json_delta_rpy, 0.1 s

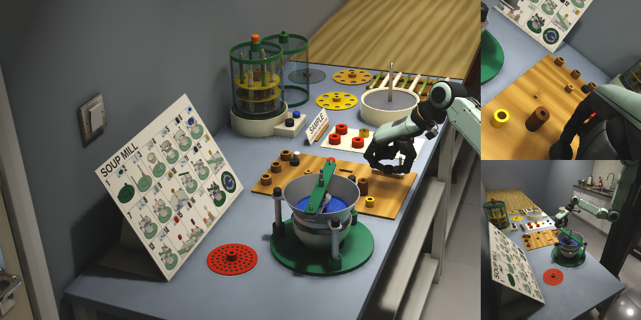R 487 -153 60, 4 0 -100, 100 9 4, 9, tips 23 35 129, 24 75 130, 8 52 78, -14 50 70. Base. Camera -66 1457 1059, 46 -74 -49, -87 -50 -6

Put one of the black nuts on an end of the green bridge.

{"arm": {"position": {"x": -0.5, "y": 0.0, "z": 9.5}, "grip": 0.00}}
